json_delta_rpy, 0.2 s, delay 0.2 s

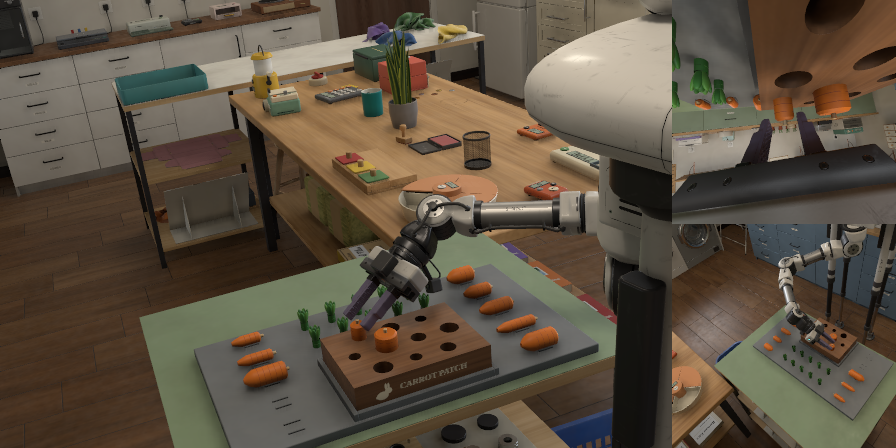R 735 123 110, -6 84 -55, -99 -12 -7, 35. Base. Camera -287 671 784, 82 -42 -39, -50 -86 -12

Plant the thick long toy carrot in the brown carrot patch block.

{"arm": {"position": {"x": 7.6, "y": 17.5, "z": 6.7}, "rotation": {"roll": -4.6, "pitch": -18.1, "yaw": 14.1}}}
